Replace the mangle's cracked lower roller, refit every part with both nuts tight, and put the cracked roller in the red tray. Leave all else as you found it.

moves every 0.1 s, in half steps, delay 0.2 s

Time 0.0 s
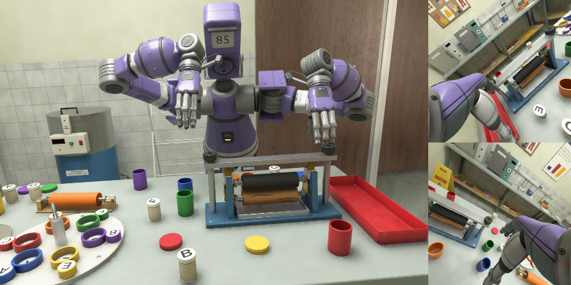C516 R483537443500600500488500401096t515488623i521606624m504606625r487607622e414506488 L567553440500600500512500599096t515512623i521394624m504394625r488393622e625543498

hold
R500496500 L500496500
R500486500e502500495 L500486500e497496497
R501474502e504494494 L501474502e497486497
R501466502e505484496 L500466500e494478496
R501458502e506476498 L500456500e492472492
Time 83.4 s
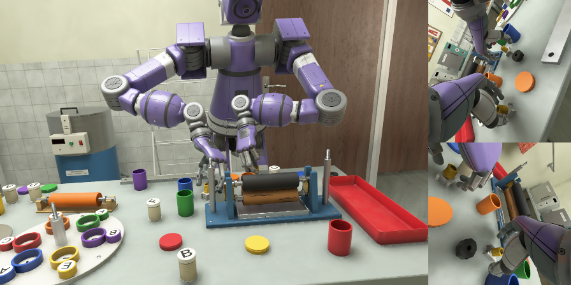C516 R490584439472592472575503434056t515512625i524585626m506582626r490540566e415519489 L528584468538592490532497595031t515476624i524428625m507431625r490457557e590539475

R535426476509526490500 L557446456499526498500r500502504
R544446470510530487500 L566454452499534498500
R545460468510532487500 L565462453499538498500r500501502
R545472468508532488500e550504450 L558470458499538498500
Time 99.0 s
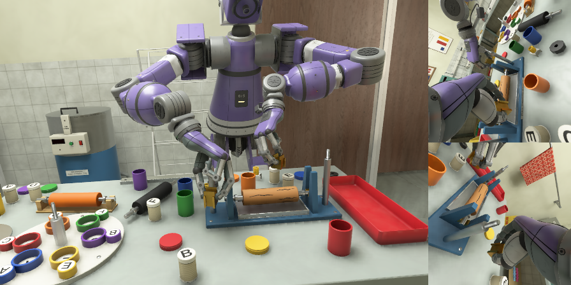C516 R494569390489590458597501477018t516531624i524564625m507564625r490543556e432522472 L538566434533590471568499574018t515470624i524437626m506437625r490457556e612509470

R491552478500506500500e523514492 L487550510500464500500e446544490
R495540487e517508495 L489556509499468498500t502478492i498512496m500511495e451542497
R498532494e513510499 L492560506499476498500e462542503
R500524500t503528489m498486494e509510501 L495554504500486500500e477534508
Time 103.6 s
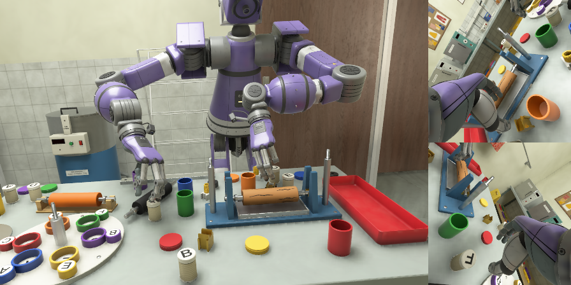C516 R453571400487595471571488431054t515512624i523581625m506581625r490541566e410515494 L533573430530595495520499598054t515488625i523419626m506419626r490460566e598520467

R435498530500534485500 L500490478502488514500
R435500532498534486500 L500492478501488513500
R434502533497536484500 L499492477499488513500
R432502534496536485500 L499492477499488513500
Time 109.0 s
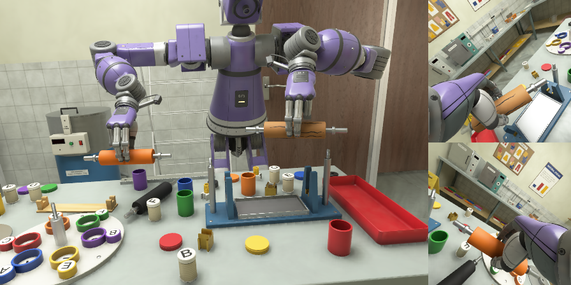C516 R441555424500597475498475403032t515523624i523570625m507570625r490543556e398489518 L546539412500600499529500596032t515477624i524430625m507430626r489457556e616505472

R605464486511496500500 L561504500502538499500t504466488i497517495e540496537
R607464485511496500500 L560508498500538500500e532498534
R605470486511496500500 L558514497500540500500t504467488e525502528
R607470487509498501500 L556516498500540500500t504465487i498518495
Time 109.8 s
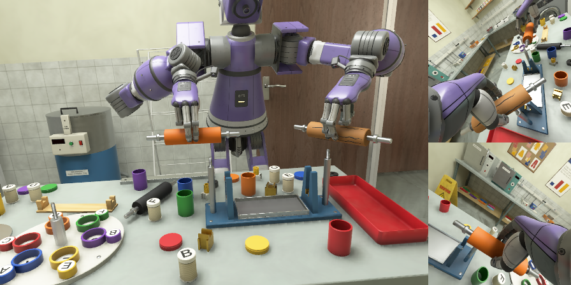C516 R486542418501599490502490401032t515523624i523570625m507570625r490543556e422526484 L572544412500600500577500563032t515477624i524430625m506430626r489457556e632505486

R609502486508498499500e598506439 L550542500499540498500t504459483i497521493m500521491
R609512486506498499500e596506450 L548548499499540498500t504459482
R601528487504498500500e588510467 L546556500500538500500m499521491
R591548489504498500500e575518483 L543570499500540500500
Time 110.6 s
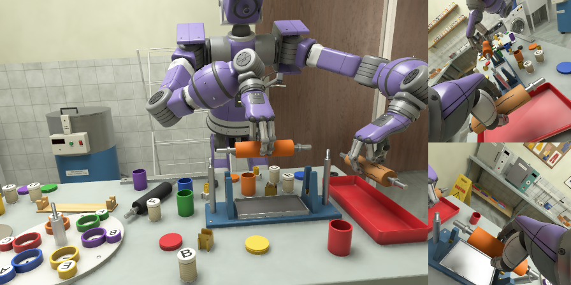C516 R526551413500600499505499400032t515523624i523570625m507570625r490543556e459531464 L591566411499600500599501515032t515477624i523430625m506430625r489457556e626513483

R503536501e499516509 L503534501499504498500
R500516500e498508505 L502514499
Re499502503
R500496500 L500496500
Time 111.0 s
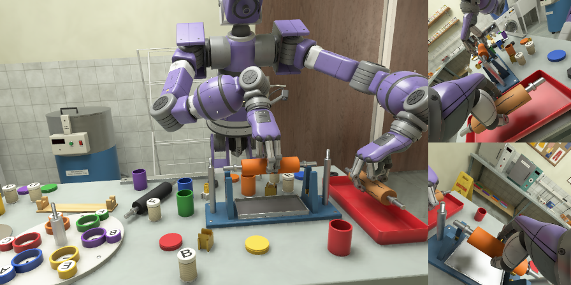C516 R530563413500600500505500400032t515523624i523570626m507570625r490543556e461535466 L593578411500600500600500506032t515477624i523430625m506430625r489457556e622517481

hold
hold
hold
hold
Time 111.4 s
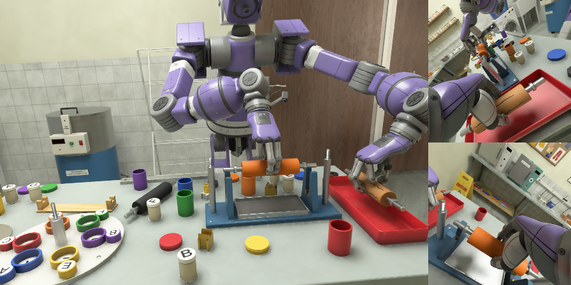C516 R530563412500600500505500400032t515523624i523570626m507570625r490543556e461536466 L593579411500600500600500506032t515477624i523430625m506430625r489457556e622518480

hold
R498500501502498499500 L498498501501504502500
R498506501t505536486 L499500503503506501500
R498516501502498499500 L498506501
R498524501 L498510501
R500534500t504539484i498480494m498481493 L498518501
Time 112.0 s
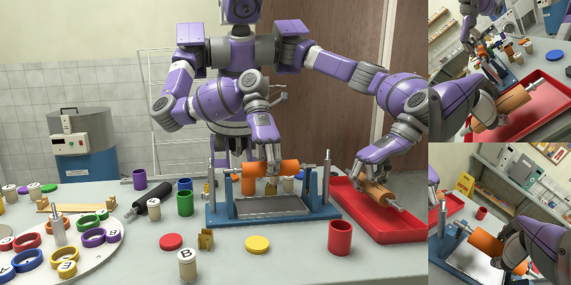C516 R530564413501600500506500400032t515523624i523570626m507570625r490543556e461536467 L593579411500600501600500504032t515477624i523430625m506430625r489457556e621518479

R500544500t504540483i498479493m498481492 L501524502
R501548502 L501526502
R498546501 L500524500
R500538500 L498520501
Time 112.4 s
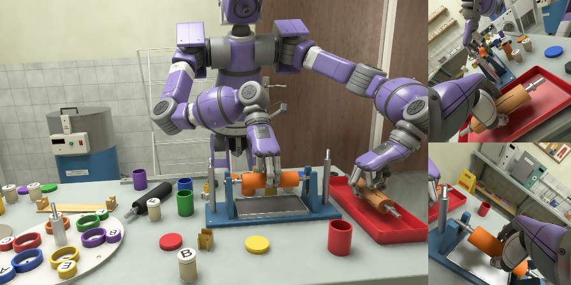C516 R530573413501600501507501400032t516523624i523570626m506570625r490543556e461539469 L593584411500600501600500504032t515477624i523430625m506430625r489457556e619519479

R500530500 L498516501
R501520502e497504503 L500510500
R499514503e496500502 L500506500
Re498500501
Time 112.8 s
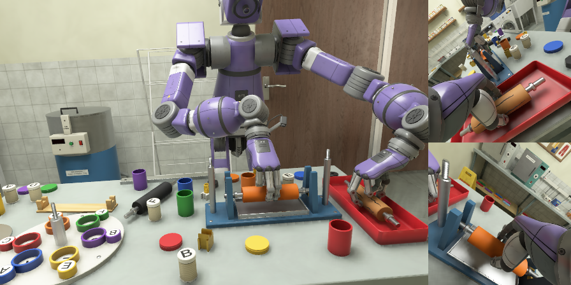C516 R530581413501600501507501400032t515523624i524570625m506570625r490543556e461542472 L593589411500600501600500504032t515477624i523430625m506430625r489457556e617522478

hold
hold
R500502500t502521495i499490498m500490497 L500500500t501478494i499511497m500511496
Rt501500500i500499500m500499500 Lt500501500i500501500m500501500
Rt500499500i500501500m500501500 Li500499500m500499500
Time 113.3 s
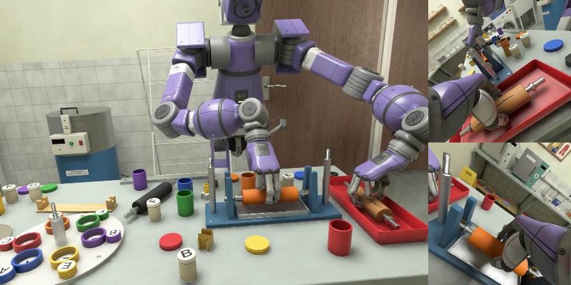C516 R530583413501600501507501400032t515523624i524570625m506570625r490543556e460542472 L593589411500600501600500504032t515477624i523430625m506430625r489457556e616522478

Rt500499500i500502500m500502500 Lt500501500i500498500m500498500
Rt500499500i500502500m500502500 Lt500500499i500498500m500498500
Rt500498500i500503500m500502500 Lt500501500i500497500m500497500
R500498500t500493500i500507500m500507500r500499504 Lt500506500i500494500m500495500r500501504
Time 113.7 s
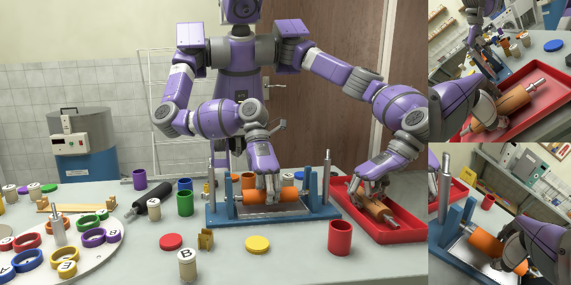C516 R530583412501600501507501400036t515520625i524572626m506572626r490543556e460542472 L593589411500600501600500504036t515480624i523429625m506429626r489457556e616522478

R500498500t500495500i500505500m500506500r500499505 Lt500504500r501502506
Rt500497500i500502500m500503500r500499506 Lt500502500i500497500r501503507
Rr500499505 Lr500501505
Rt500501500r500499505 Lt500499500i500501500r500500504
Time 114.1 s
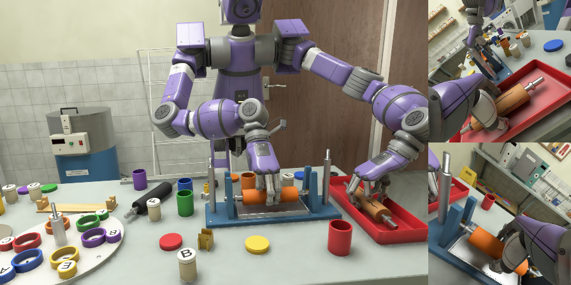C516 R530583413501600501507501400048t515515625i524578626m506578626r490542559e460542472 L593589411500600501600500504046t515484624i523423625m506423626r490458559e616522478

hold
Lr500500502
hold
hold
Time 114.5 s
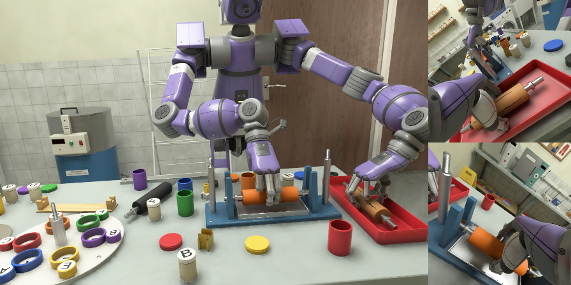C516 R530583413501600501507501400047t515516625i524578626m506578626r490540565e460542472 L593589411500600501600500504046t515484624i523423625m506423626r490459565e616522478

L500498500
R500482500 L500482500
R500450500 L500452500
R497426497499496503500 L498422501498498501500
R491418493500490504500 L495404504497494499500e546460522
R480424484501482506500 L488396507496486500500e552458530
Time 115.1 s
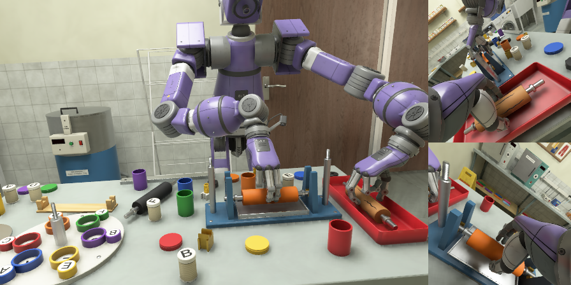C516 R530578413501600501507501400047t515516625i524578626m506578626r490541566e460541471 L592585411500600501600500504046t515483624i523423625m506423626r490460566e618520479

R470440476499474509500 L477396512493478499500e553462538
R464460472498470512500 L467404519491474499500e549466544
R464476472497470512500 L454416524488470498500
R463486470497470512500 L446430527488466497500
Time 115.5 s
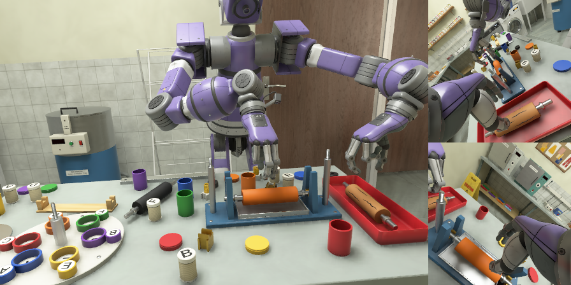C516 R527564410497600500516501401047t515516625i524578626m506578626r490541566e457534466 L591566412501600498599500511046t515483624i523423625m506423626r490460566e629512485

R464496472497468512500 L439446530488464497500
R465498474494468511500 L435460530488464497500
R465502474494468511500 L432472534490464496500
R468506477493470509500e470482502 L432486534490466496500
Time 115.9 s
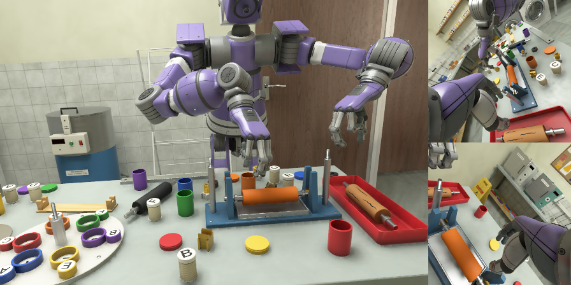C516 R518559403487599496541501409047t515516625i524578626m506578626r490541566e450528465 L579548418506599488593499537046t515483624i523423625m506423626r490460566e636506493

R468510477493470509500 L429494532489466494500
R468512477493470509500 L429504532490466491500
R467512475491468510500 L431512532490464491500
R468514477491468508500 L432524529492464491500
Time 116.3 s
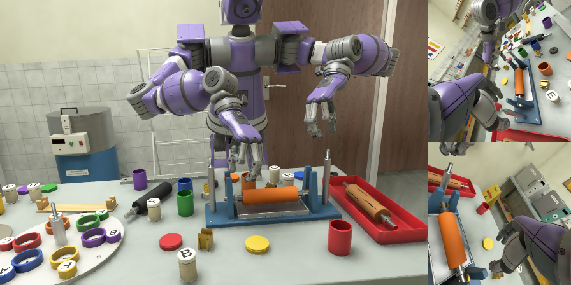C516 R511560398482598488558501419047t515516625i524578626m506578626r490541566e444525465 L567545424513598483582499557046t515483624i523423625m506423626r490460566e636506492

R466518477491470508500 L434532528492464491500e434532441
R466522477491470508500 L432542529492464491500e420538441
R464524476491468508500 L434554528492464491500
R463530474490468507500 L437570527493466490500
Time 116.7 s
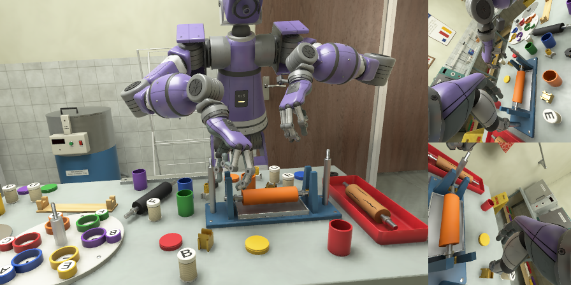C516 R504563393479595478575501434047t515516625i524578626m506578626r490541566e439523467 L553548430524595481565498576046t515483624i523423625m506423626r490460566e625512481

R460536472489470505500 L447582523495470489500
R460542473491472504500 L458588518496476491500
R466544476493480503500 L472582512497484493500e450544500
R477540482494488502500 L485568506498490496500e471528504
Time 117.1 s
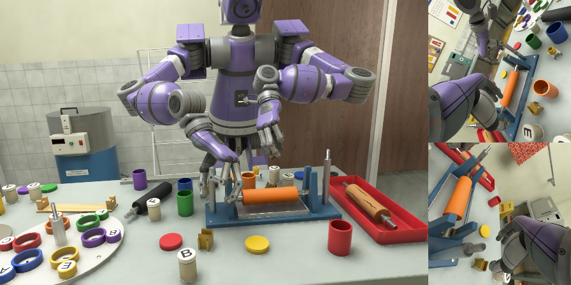C516 R495570386481592465590502456047t515516625i524578626m506578626r490541566e436523469 L538563437537591485541499591046t515483624i523423625m506423626r490460566e606524472

R487534490496494502500 L494550502
R495522498498496501500 L498532501
R500512500 L499514503500500500500
hold
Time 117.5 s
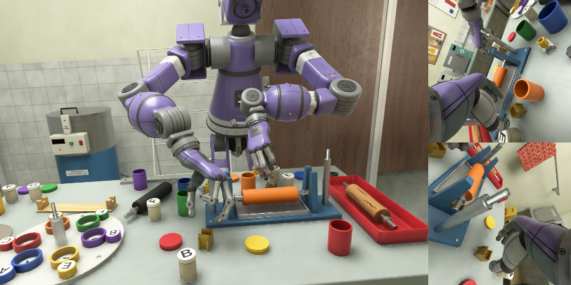C516 R490578382484590459594502466047t515516625i524578626m506578626r490541566e437525470 L535578438542590487532499595046t515483624i523423625m506423626r490460566e598531473

R500500500 L500500500
hold
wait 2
R499518498t500505500i500494500m500494500 L500518500t500495500i500505500m500506499
R499536498 L500536500
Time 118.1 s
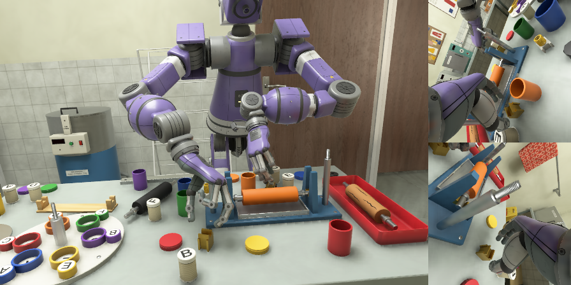C516 R490579382484590459594502466047t515516625i524578626m506578626r490541566e437525470 L534579439542590487532499595046t515483624i523423625m506423626r490460566e598532473

R499544498t500505500i500494500m500494500 L500542500i500505500m500505500
R499538498t500501500i500498500m500499500 L499536498t500497500i500503500m500503500
R502528499t500508499i500495499m500495499r500500499 L498528501t501493499i500504499m500503499r500500499
R500518500t500502500i500499500m500499500r500500501 L500518500500500500500t500500501i500501500m500501500r501500500
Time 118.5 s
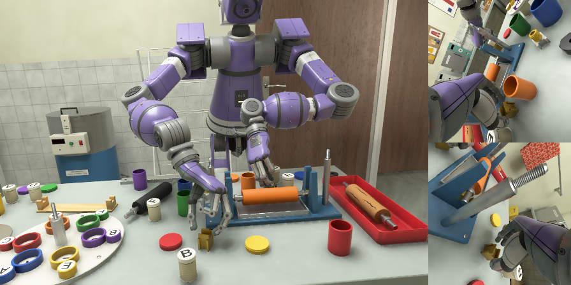C516 R490585382484590459594502466037t515520625i524572626m506572626r490541566e439528470 L534585438542590487532499595036t515479624i523428625m506428625r490460566e597535475

R500510500t500504499i500498499m500497499r500499500 L500510500t500496500i500503500m500503500r500500499
Rt500499500i500502500m500501500r500500501 Lt501487497i500507499m500507498r500500498
Rt500499500 Lt500501500i500499500m500499500r500500501
Lr500500501
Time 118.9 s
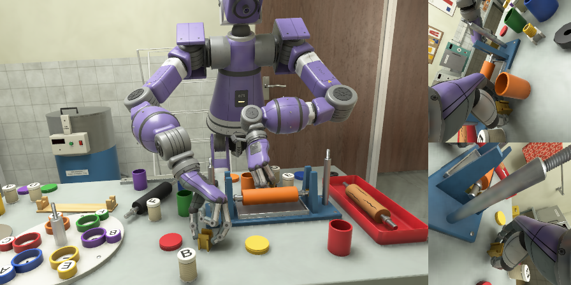C516 R490590382484590459594502466030t515524624i524569625m506569625r490540566e441529470 L534590438542590487532498595031t515476624i523430625m506431625r490460566e597536476

Lt499507502m500495502
Rt500502500i500498500m500497500 Lt499499501i500502501m500502501
Rt500504500i500492500m500495500 Lt500494500i500508500m500504500
Rt500504500i500495500 Lt500492499i500505500m500506499
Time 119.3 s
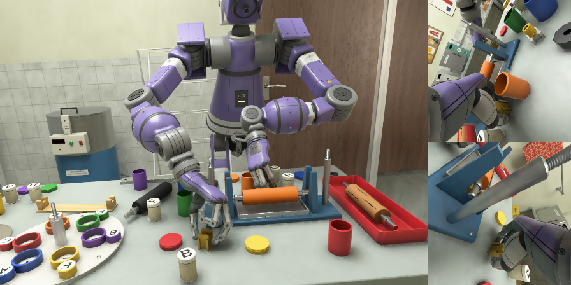C516 R490590382484590459594502466032t515524624i524570625m506570625r490540566e441529470 L534590438542590487532498595031t515476624i523430625m506430625r490460566e597536476

Rt500504500i500495500m500495500 Lt500493500i500506500m500505500
Rt500504500i499500500m500495500 Lt500499500i501500500m500505500
Rt499500500i500499500m500499500 Lt501493498i500504499m500503499
Rt501517495i499491497m500493496r500500498 Lt503476491i498512496m500510495r500500498
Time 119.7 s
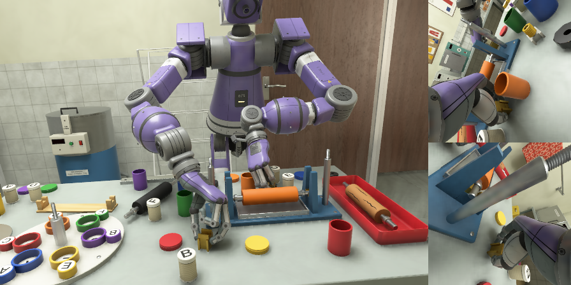C516 R490590382484590459594502466023t515527624i524565625m506565625r490540566e441529470 L534590438542590487532498595022t515471625i524435626m506435625r490460566e597536476

Rt503533486i498483494m500485492r500500497 Lt504463483i497518493m499515492r500500497
R500498500t505541480i497479492m499481490 L500498500t504467486i497517494
R500490500t505539481i497480492r500500497 L500490500t503468486i498518493r500500497
R501478502t505539481i497479492m499480491r500500497 L500476500500502500500r500500497e504486490
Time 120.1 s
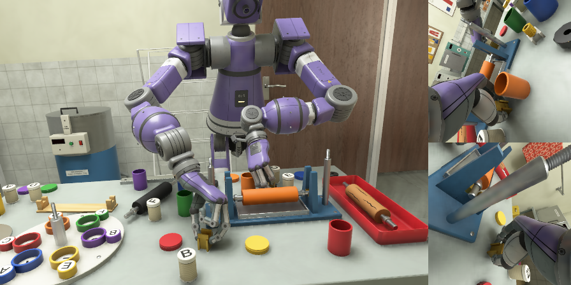C516 R490590381484590459594502466019t515530624i524563625m506563625r490540565e441529470 L534590438542590487532498595018t515469624i524436625m506436625r490460564e597536476

R503462507t505537482m500481491 L502450499500510500500t503470487i498517494m500514494e515470485
R504452515500498500500t504535484i497481493m499482492r500500497 L505430496500520500500t503471488r500500497e529460486
R509438522500494500500t504532486i496483494m498483492 L509428492500530500500t503472489i497515495m500513495e542454491
R513434531500488500500t503528489i497485495m499485494r500501497 L514440492500536500500t503474490m500512495r500499497e550454496
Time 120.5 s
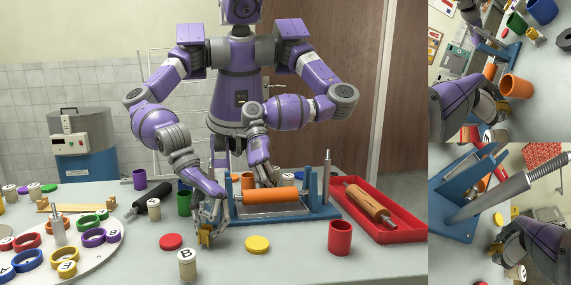C516 R490587382484590459594502466018t515531624i524563625m507563625r490541561e439528471 L534587438542590487534498594018t515469624i524436625m505436625r490460561e598534475

R516432537500484500500t503526490i498486495m500487494r500501497 L515452489500538500500t502475490i498514495e554454503
R515432541502482499500t503524491i498487496m499488495 L516458487500538500500t502476491m500512495r500499498
R518430542502480499500t503523492i498488496r500501498 L518462486500538500500m500511495r500499499
R519436544500478500500t502521492m499489495e476470504 L518468486500538500500i498513496r500499499
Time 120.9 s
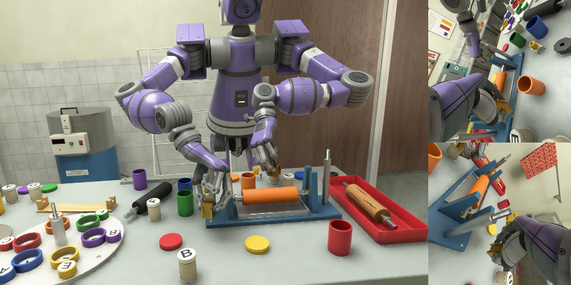C516 R492575387486590458596502472018t515530624i524563625m507563625r490541558e432524472 L536573436538590477554499584018t515469624i524436625m505436625r490459558e609524474

R520438546500478500500t502521493i498488496r500502499 L521468482500538500500t502477492r500499499
R521442550502478499500 L521470482500538500500
R521448550501480497500t502525491i498487496m499487495 L524474481500538500500
R521458550499482498500t503526490i498486495 L525476478500538500500
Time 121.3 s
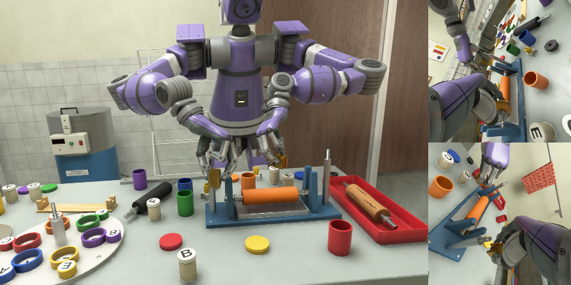C516 R496561396492590456599502486018t516530624i524563625m506563625r490542556e427518474 L540565433530590468575499566018t515469624i524436625m506436625r490458556e619515477

R518476542500488500500t503527489m499487494 L527478476500538500500
R516494537502490499500 L529480472500540500500e529452518
R512514528502494499500 L534482468501538502500t502475491
R509528522500494500500 L538484462501538502500
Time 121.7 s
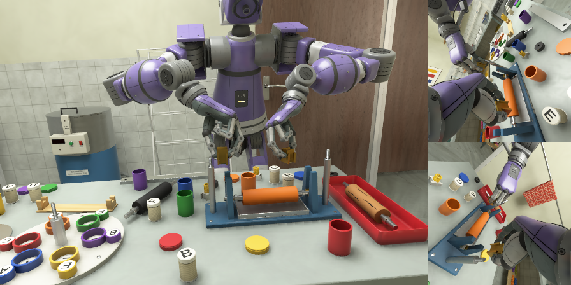C516 R501551407499590456600501500018t516530624i524563625m506563625r490544555e424515475 L544560428520590460591499542018t515470624i524436625m506436625r490457556e628507482

R505532513500496500500 L540494461500532500500
R503530507 L538502462500524500500
R502526504 L526512474500514500500
R501518502500498500500 L513516486500508500500
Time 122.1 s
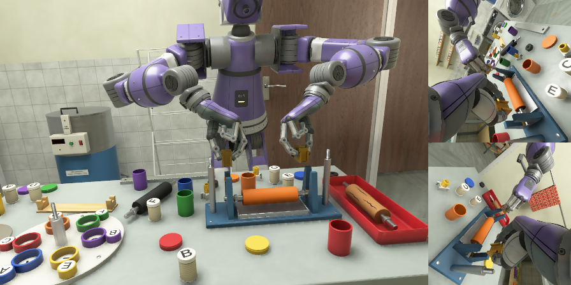C516 R503554412501590456600501505018t516530624i524563625m506563625r490544555e423517477 L551557421507590457599499515018t515470624i524436625m506436625r490457556e632499485

R500510500 L505512496
hold
Rt502526490
hold
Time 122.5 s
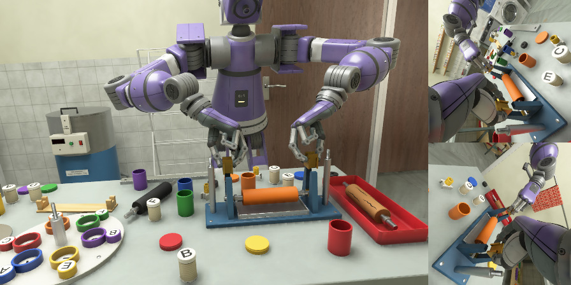C516 R504560413502590456600501506018t516530624i524563625m506563625r490544555e424519478 L556559416503590457600499506018t515470624i524436625m506436625r490457556e632499485

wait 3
R500502500 L500504500
R499506498 L502508499499502503500
R499514498 L500514500
R500520500 L500520500500500500500
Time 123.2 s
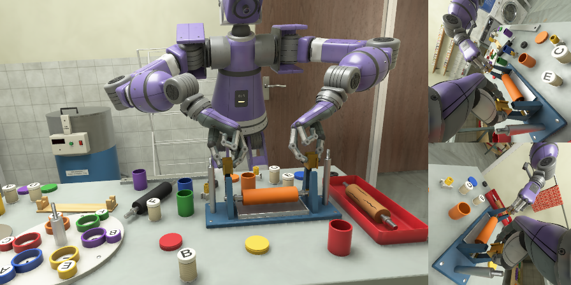C516 R504560413502590456600501506018t516530624i524563625m506563625r490544555e424519478 L556560416503590456600499506018t515470624i524436625m506436625r490457556e632500485

R501528502 L501530502
R500538500 L501540502
R500544500 L500542500e494514496
R500542500 L500542500e494512496
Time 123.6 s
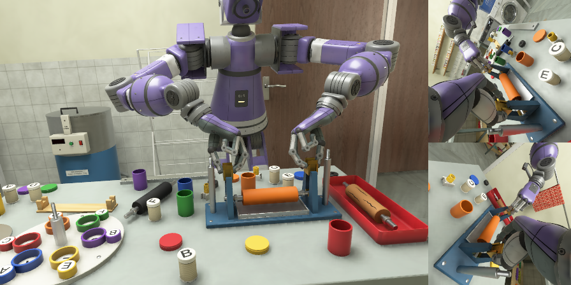C516 R504564412502590456600501506018t516530624i524563625m506563625r490544555e424521478 L556564416502590457600500505018t515470624i524436625m506436625r490457556e631502485

R498534501 L498534501
R500524500 L500526500
R501520502 L500518500
R500514500 L500512500
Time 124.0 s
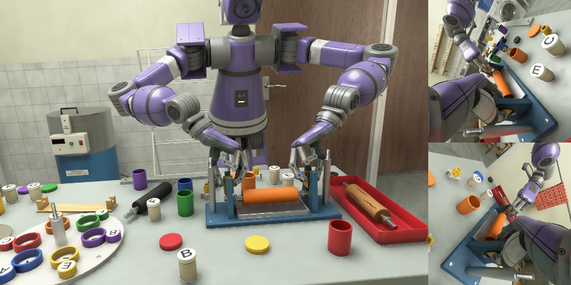C516 R504573412502590456600501506018t516530624i524563625m506563625r490544555e425524479 L556573416502590456600500505018t515470624i524436625m506436625r490457556e630505484

Lt503475491i498514495
hold
hold
R500500500t502520494i498490497m500490496 L500502500t502481494i498510497m500509497
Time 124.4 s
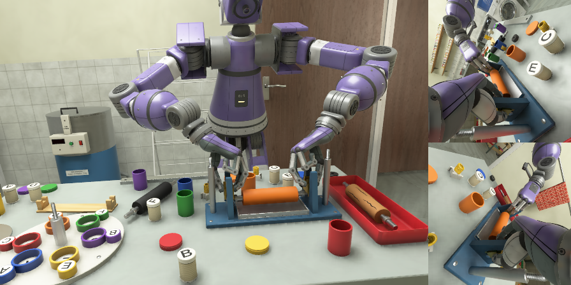C516 R504576412502590456600501506018t516530624i524563625m506563625r490544555e426525479 L556576416502590456600500506018t515470624i524436625m506436625r490457556e629507484

Rt500507498i499496499m500497499 Lt501493498i499503499m500503499
Rt500499500i500501500m500501500 Lt500501500i500499500m500499500
Rt500499500i500501500m500501500 Lt500501500i500499500m500499500
Rt500499500i500502500m500502500 Lt500501500i500498500m500498500
Rt500498500i500502500m500502500 Lt500502500i500498500m500498500
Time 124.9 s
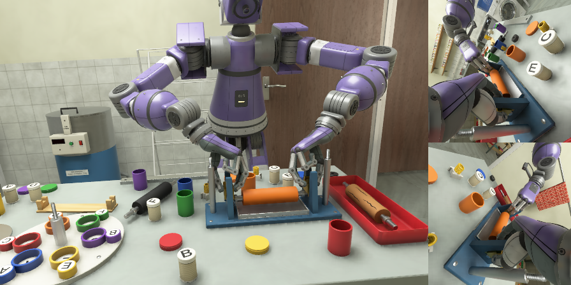C516 R504576412502590456600501506021t515528624i524564625m506564625r490544555e426525479 L556576416502590456600500505021t514472624i524435625m506435625r490457556e629507484

Ri500503500m500503500 Lt501503500i500497500m500497500
Li500498500m500498500
Rm500501500 Lm500499500r500501504
Lr500501505
R500496500t500498500 L500496500r500501505
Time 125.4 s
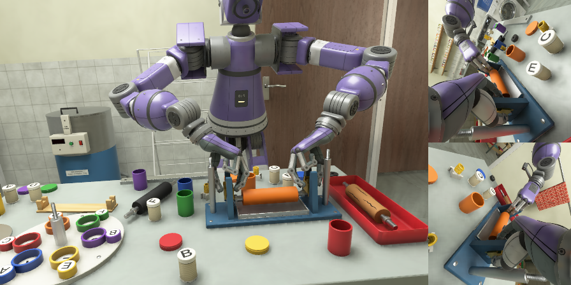C516 R504576412502590456600501506026t515526624i524567625m506567625r490544555e426525479 L556576416502590456600500505027t515474624i524432625m506432625r490457556e629507484

R500480500 L500480500
R500462500 L500460500r500501502
R500442500e490470491 L500442500r500501502
R498430501 L499434503
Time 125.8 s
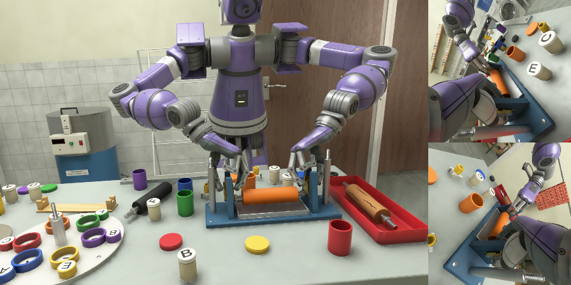C516 R504574412502590456600501506027t516525624i524568626m506568625r490544555e425525479 L556575416502590456600500505028t515475624i524432625m506432625r490459561e630506484

R496420500503500501500 L494444511500498500500r500500502
R492414501504502500500t499500499 L487458525500492500500r500500502
R485418506506506499500t500501500r500498504 L476478545502482499500r500500502
R476424510509510501500t500501500r500499505 L465492561504474498500r500500502
